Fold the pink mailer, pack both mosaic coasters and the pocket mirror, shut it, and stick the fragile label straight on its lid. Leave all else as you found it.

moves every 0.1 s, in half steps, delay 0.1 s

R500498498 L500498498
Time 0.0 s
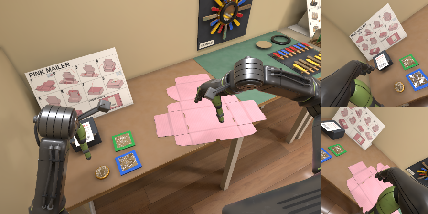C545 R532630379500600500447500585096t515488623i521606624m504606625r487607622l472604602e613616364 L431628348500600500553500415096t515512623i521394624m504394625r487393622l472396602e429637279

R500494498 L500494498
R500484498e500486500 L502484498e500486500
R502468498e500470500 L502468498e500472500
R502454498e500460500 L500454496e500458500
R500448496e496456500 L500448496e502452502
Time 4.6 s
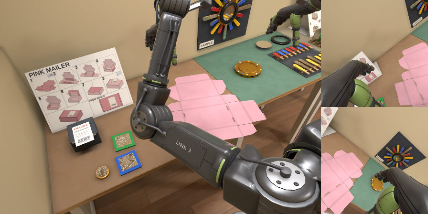C545 R601597431500600500457500590096t515488623i521606624m504606625r487607622l472604602e680583407 L497595411501600500543500410096t515512623i521394624m504394625r487393622l472396602e488604344

hold
hold
hold
R496520500 L494522501500504500500e491508489
R496546504498502500500 L493550507498508500500e480516474
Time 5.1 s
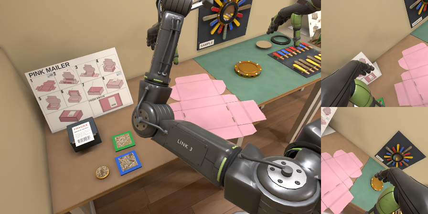C545 R602598431500600500457500590096t515488623i521606624m504606625r487607622l472604602e681583407 L499595412500600500543500410096t515512623i521394624m504394625r487393622l472396602e488604344

R495582510496506498500 L487586515496512498500e472530460
R493608517496506498500 L484612520496516498500e478548460
R492624519496506498500 L480628522496520498500
R492626519496508498500 L482632524496522498500
R491628517496508498500 L482632524494520499500
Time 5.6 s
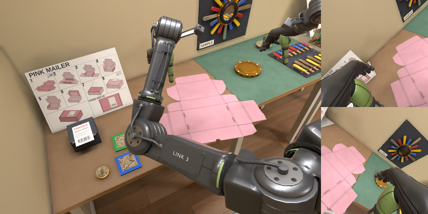C545 R601621435501600497461504592096t515488623i521606624m504606625r487607622l472604602e683593407 L495619417500600497531497405096t515512623i521394624m504394625r487393622l472396602e483614335

R493628517496506498500 L482630524494520499500
R493628517496506498500e490544501 L482630524496520498500
R494626519496508498500e482542504 L482630524496520498500e524550496
R492624519496508498500e478546504 L484628524496520498500
R491616517496506498500 L484620522496518498500
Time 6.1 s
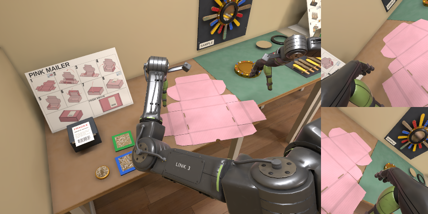C545 R599656441503600492467509594096t515488623i521606624m504606625r487607622l472604602e681606407 L490655424501600490513490401096t515512623i521394624m504394625r487393622l472396602e486628332

R495590512496506498500 L487592517498514500500
R499560506 L491564511500510500500
R498528502 L496530504
hold
R500498498
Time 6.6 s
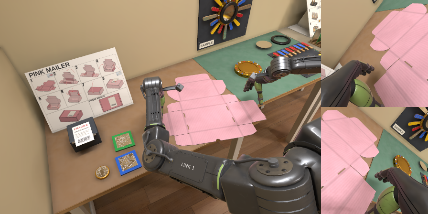C545 R597677444504599488471512595096t515488623i521606624m504606625r487607622l472604602e676615408 L487678428501599488501488401096t515512623i521394624m504394625r487393622l472396602e492634334

hold
hold
hold
R500496498 L500496498
R500494496 L500494498
hold
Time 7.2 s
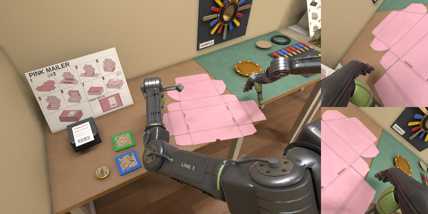C545 R597677444504599488471512595096t515488623i521606624m504606625r487607622l472604602e676615408 L487678428500599488501488401096t515512623i521394624m504394625r487393622l472396602e492634334

hold
hold
R504516500 L502516496
R506536501 L500536496
R506552499 L499554494
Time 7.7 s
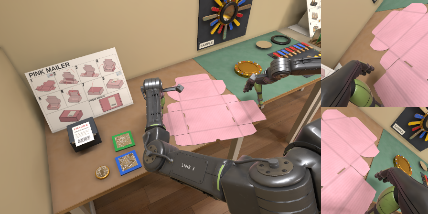C545 R598680444504599488471512595096t515488623i521606624m504606625r487607622l472604602e676616408 L487680428500599488501488401096t515512623i521394624m504394625r487393622l472396602e492634334

R504556498 L499556494500500502500
R502546498 L501548494
R502530498e492508501 L502530498
R500514498 L500514498500500500500
R502508496
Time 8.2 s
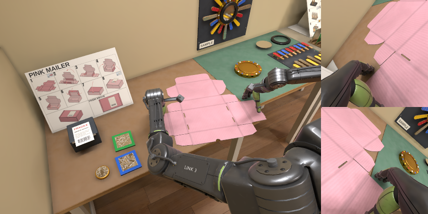C545 R598691445503599489471511595096t515488623i521606624m504606625r487607622l472604602e675620406 L487691427500599489501489401096t515512623i521394624m504395625r487393622l472396602e495638334

hold
hold
R501506492 L504504482
R503504486 L509504461496496498500
R506504481496498500500m501501501 L515504442496490498500m501501501
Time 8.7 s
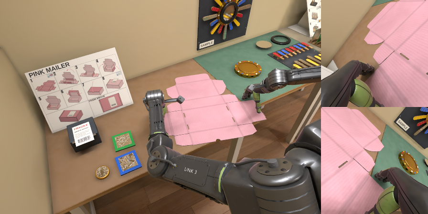C545 R598691444503599490472510595096t515488623i521606624m503607625r487607622l472604602e675620406 L487691425499599489502489401096t515512623i521394624m504391624r487393622l472396602e494639333

R506502479496496500500 L520504428496486500500m501503501
R508502479496490498500m501496502 L523504424496486500500m500504502
R510502479496484498500m501494502 L523502424496484498500m500506502
R512502479496480498500m501493502 L525502423496484498500
R514504479496478498500m501493502 L525504423496484498500m500506501e484508437
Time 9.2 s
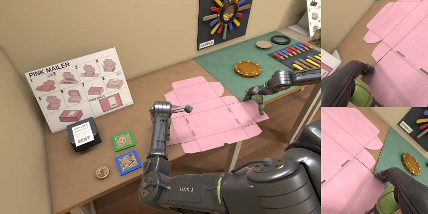C545 R600691441504599490464511593096t515488623i521606624m504610625r487607622l472604602e678620405 L492691408501599489514489402096t515512623i521394624m504391625r487393622l472396602e489645315

R512504477498478498500m500492501 L525504425496484498500i500501500m500506501
R510504477498480498500 L526504427496486498500m500506501
R508504479496482498500m500493501 L524504436496486498500m500506501
R507504485496488498500 L521504448496488498500
R503504490m501494501 L513504467m500506501
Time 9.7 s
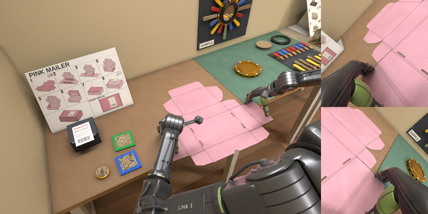C545 R602691437506599491448511585096t515488623i521606624m504607625r487607622l472604602e683618403 L499691392503599490527490404096t515512623i521395624m504393625r487393622l472396602e486647299

R501504494496498498500 Li500501501
hold
Li500501500
R501500494 L500500496t500495501i500507501m500503500r500506500l500504502
R499486494 L500482496t500488501i500515501m500501500r500512500l500509505
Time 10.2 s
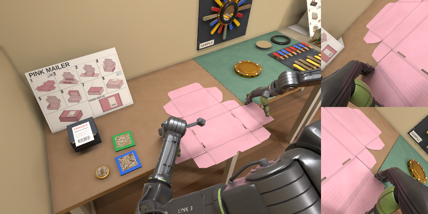C545 R602691436506599491447511584096t515488623i521606624m504606625r487607622l472604602e684618403 L500691389503599490528489405096t515512623i521396625m504394625r487393622l472396602e486647297

R497468494498500500500 L498456500t500486501i500515501m500499500r500512500
R485462485499502506500m500501500 L493418515500500500500t500487500i500512500r500512500l500506503
R473468468497504514500m499504500 L491396533504500502500t500488500i500510500r500512500l501508503
R455480442496506522500m499505499 L485392556506502503500t500494500i500504500r500512500l501510502
R439486421497508530500e494522497 L479398574508502503500t500493500i500505500r500505500l501510502
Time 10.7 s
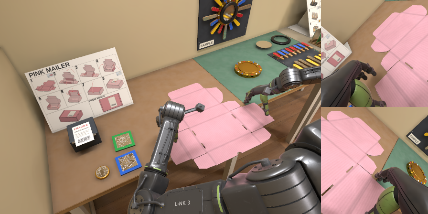C545 R598684431499599489448509585096t515488623i521606624m504604626r487607622l472604602e684617403 L498674394503600491528490405073t515493624i521416626m504394625r488413622l472408608e483643302

R427490406497508534500e488534495 L475402585510502503500t500494500i500502500m500502500r500496500l500498500
R425490404495510537500e481548492 L476406587512502503500t501480498i500509499m500507501
R430492410495510537500e477556488 L480408588512502503500t500499500i500501500m500510500r500503500l500502500
R441498419497508530500 L488414591510502503500i500499500m500511500r500505500
R456516440498506522500 L503422602510502503500m500510499
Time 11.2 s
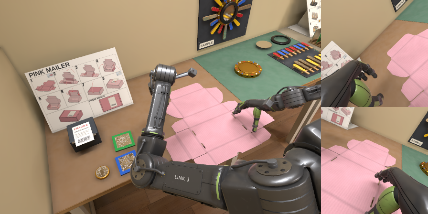C545 R577682408468594488454496589096t515488623i521606624m504606625r487607622l472604602e681627401 L492648418500600500527500404054t516481624i521422625m504402626r488414622l473413609e484634324

R473536462499504514500 L516434609510502503500m500511500r500502500
R488546481503502510500 L530448614508500503500m500512500
R499542490509500507500 L542462615t501485498i500507499m500502500
R503530494517500509500 L552472612504500502500t499500500i500499500m500504500
R503518494523500512500 L554478606504500502500t500502500i500499500m500503500
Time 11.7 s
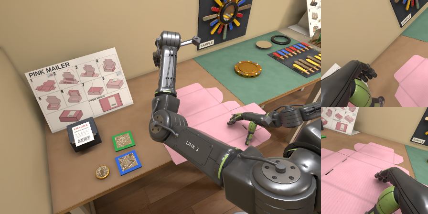C545 R572692401457590492457488589096t515488623i521606624m504606625r487607622l472604602e678639395 L499634448499600505525505403048t516481624i521422625m504415625r488418622l473416609e497618349

R503510492527500514500 L542484583
R503508492527500512500e509524471 L527490556i500499500
R501508494527500512500e508522473 L510496525
R501508494529500513500e505524471
R501508494529502513500t499501500
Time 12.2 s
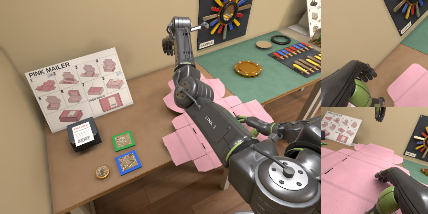C545 R572694401447584513459461583096t516487623i521606624m504606625r488607621l472604602e681646387 L507631464498600505525506403053t515487624i521419625m504419625r488418622l473416609e516603364

R501506494529502513500
R502506496527500512500t499501500
R500504496523500512500
R500502498515500507500
R500500498
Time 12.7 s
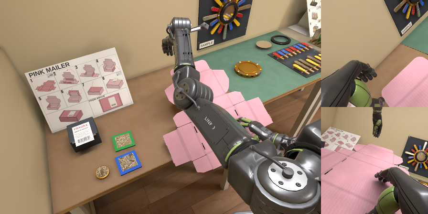C545 R572696400439572532465439571096t515487623i521606624m504606625r488607622l472604602e681652380 L507631464498600506525506403053t515487624i521419625m504419625r488418622l473416609e516603364

hold
hold
Rt499501500
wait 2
L499498494
Rt499502500
